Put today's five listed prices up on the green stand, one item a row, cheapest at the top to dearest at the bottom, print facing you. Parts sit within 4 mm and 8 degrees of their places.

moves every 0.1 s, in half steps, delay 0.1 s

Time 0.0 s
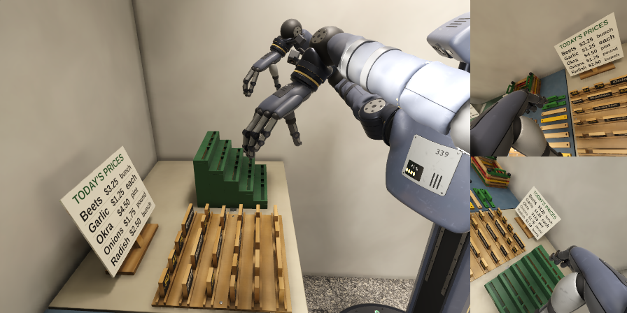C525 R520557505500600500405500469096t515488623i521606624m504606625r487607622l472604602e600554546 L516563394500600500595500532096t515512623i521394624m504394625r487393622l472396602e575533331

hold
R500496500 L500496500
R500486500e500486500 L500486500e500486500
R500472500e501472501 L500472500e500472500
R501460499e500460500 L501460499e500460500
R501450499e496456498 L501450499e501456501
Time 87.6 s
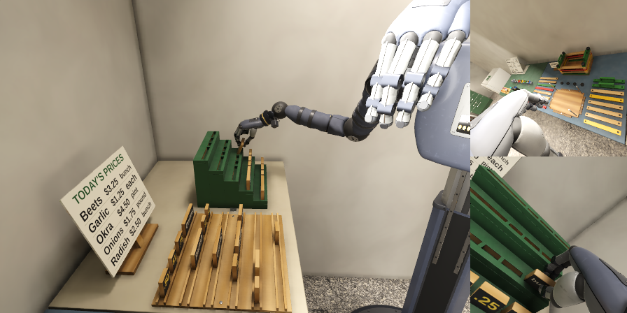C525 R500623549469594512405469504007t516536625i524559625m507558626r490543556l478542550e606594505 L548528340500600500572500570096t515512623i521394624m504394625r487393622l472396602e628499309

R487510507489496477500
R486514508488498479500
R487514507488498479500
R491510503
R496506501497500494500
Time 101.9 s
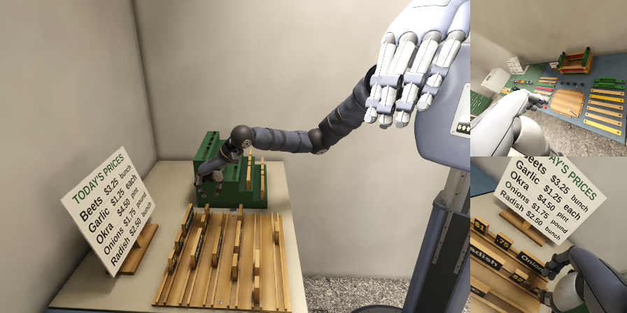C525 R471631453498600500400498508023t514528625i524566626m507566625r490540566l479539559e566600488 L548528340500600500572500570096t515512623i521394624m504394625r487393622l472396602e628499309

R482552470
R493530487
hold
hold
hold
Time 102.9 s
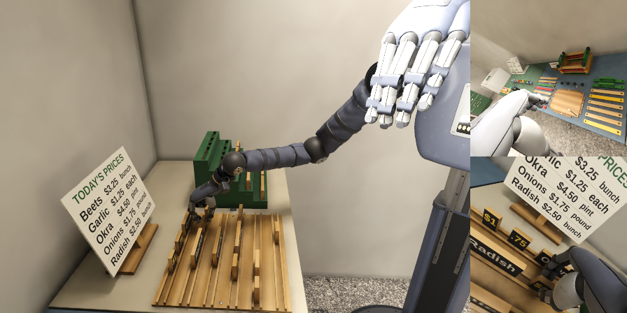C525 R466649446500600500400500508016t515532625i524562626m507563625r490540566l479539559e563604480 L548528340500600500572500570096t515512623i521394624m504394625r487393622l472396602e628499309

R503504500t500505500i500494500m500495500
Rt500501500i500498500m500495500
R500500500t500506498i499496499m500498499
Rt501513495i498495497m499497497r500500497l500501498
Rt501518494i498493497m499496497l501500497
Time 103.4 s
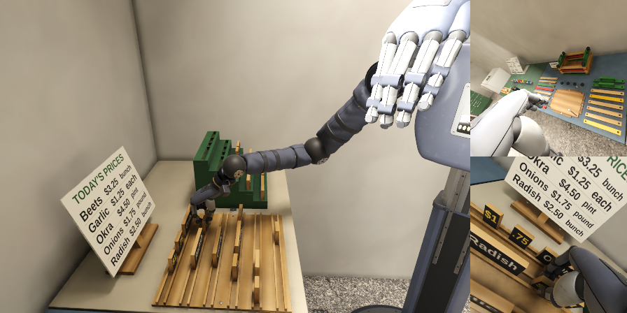C525 R466650446500600500400500508009t515534625i524558626m507558626r490540566l479539559e564605479 L548528340500600500572500570096t515512623i521394624m504394625r487393622l472396602e628499309

R500496500t502516494m499494497r500500497
R500472500i499491497m500493497r500500497l501501498
R503444503r500500497l500500498e490484518
R510422510t502514495l500500498
R519412523r500500497l500500498
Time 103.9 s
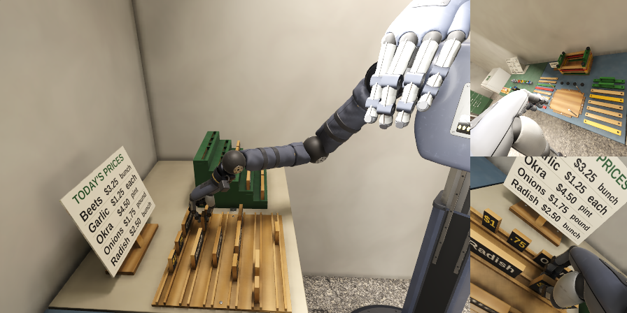C525 R466645446499600500400499508007t515537624i524558626m507559625r490540562l479540556e563603481 L548528340500600500572500570096t515512623i521394624m504394625r487393622l472396602e628499309

R534418539
R548430553r500501497l500501498
R554442565
R554448573
R551456579r500501499l500501498
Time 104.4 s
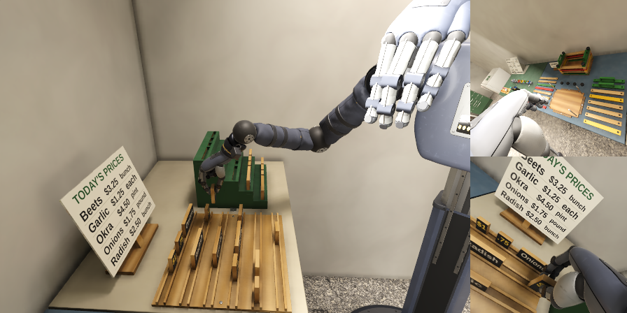C525 R476625457499600500400499508007t515537624i524558626m507559625r490540558l479540553e569598493 L548528340500600500572500570096t515512623i521394624m504394625r487393622l472396602e628499309

R545464584
R538472591
R533478596503500503500r499501499
R530484598507500513500
R530488598511502523500
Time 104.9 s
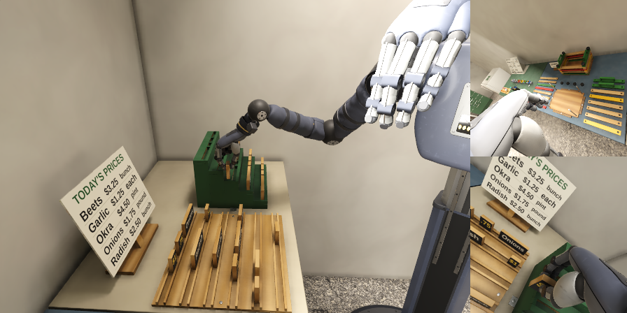C525 R488615481498600500400498508007t515537624i524558626m507559625r490541557l478541551e584596502 L548528340500600500572500570096t515512623i521394624m504394625r487393622l472396602e628499309

R529492597514502529500
R528494598515502530500
R526496597514502529500
R523500594512504524500
R518512577508502517500
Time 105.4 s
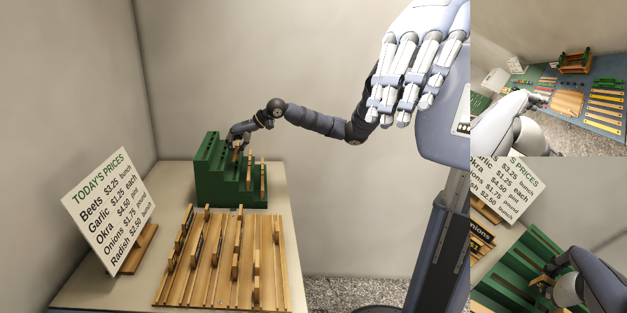C525 R495613508474596512404473507007t515537624i524558626m507559625r490542556l478541551e606597502 L548528340500600500572500570096t515512623i521394624m504394625r487393622l472396602e628499309

R513520551505502509500
R506516527
R501506507501500501500
hold
hold
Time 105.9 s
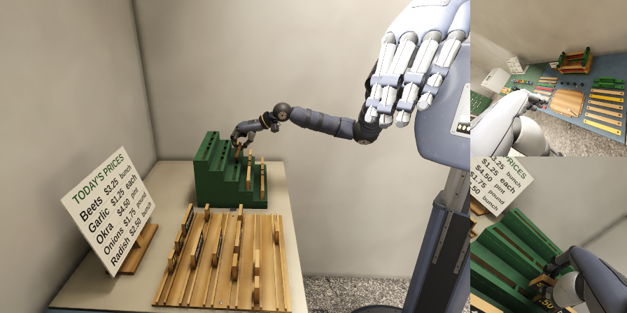C525 R497616520466593517407465507007t515537624i524558626m507559625r490542556l478541551e613596501 L548528340500600500572500570096t515512623i521394624m504394625r487393622l472396602e628499309

hold
hold
R500522497499504501500
R502542496497506503500
R501540499497504503500
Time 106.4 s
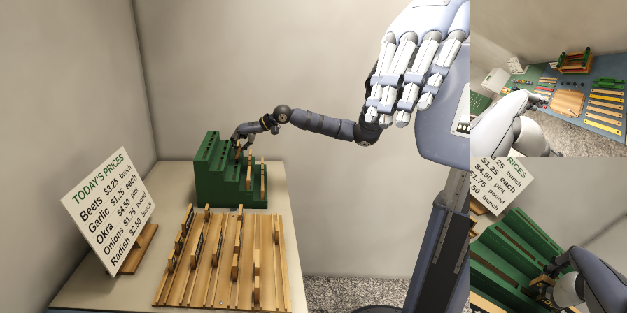C525 R497619520466593516407464509007t515537624i524558626m507559625r490542556l478541551e613597500 L548528341500600500572500570096t515512623i521394624m504394625r487393622l472396602e628499309

R501524499
R506510497
R507504493
R502500493497500491500
R492502497493498481500
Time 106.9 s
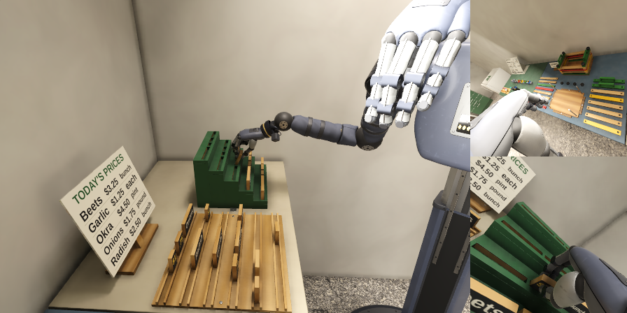C525 R498624519466593516407464510007t515536624i524558626m507559625r490542556l478541551e615600496 L548528340500600500572500570096t515512623i521394624m504394625r487393622l472396602e628499309

R487504504489498477500
R487510510485496476500
R486512511484496477500
R487514510483498480500
R491510505490500487500
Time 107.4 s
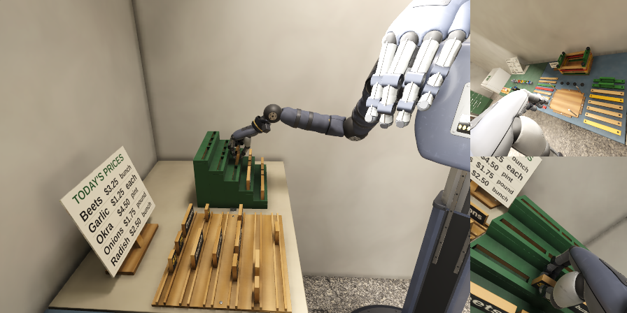C525 R496625520485599504402484511007t515536624i524558626m507559625r490542556l478541551e605594505 L548528341500600500572500570096t515512623i521394624m504394625r487393622l472396602e628499309

R497506503t503514496i498490497r500501499
R500502500499500499500
hold
hold
Rt502511496i498493497m499495498
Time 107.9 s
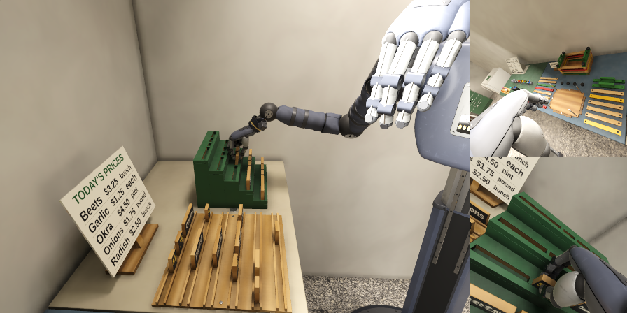C525 R495626521489599500401489511007t515536625i524558626m507559625r490543556l478541551e602592507 L548528340500600500572500570096t515512623i521394624m504394625r487393622l472396602e628499309

R501500499t501504499i499497499m500498499
R503498500t500499500i500501500m500501500
R503492500t500498500i500502500m500502500
R501468499t500496500i500503500m500503500
R500440492t500495500i500504500m500504500
R491432462501500504500t500495500i500504500m500504500r500499504l500500503
R480442430501500507500i500503499m500502500r500499503l500499503
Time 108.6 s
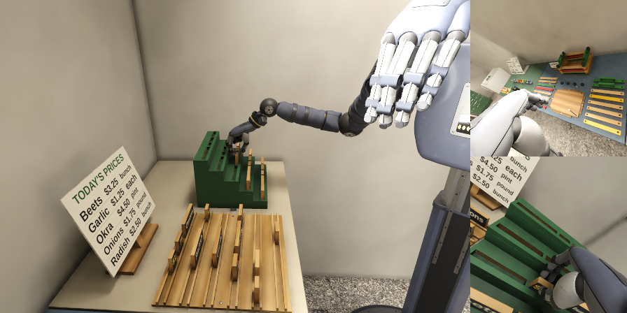C525 R495620520489599500401489511015t515533625i524562626m507563625r490543556l478541551e602590508 L548528340500600500572500570096t515512623i521394624m504394625r487393622l472396602e628499309

R474466406501500510500t500497500i500502499m500501500r500498507l501498506
R471486395501498513500r500499504l500499504
R470496390500498514500l500500503e478528474
R470498390500498511500r500500502l500500502
R470504393r500500502
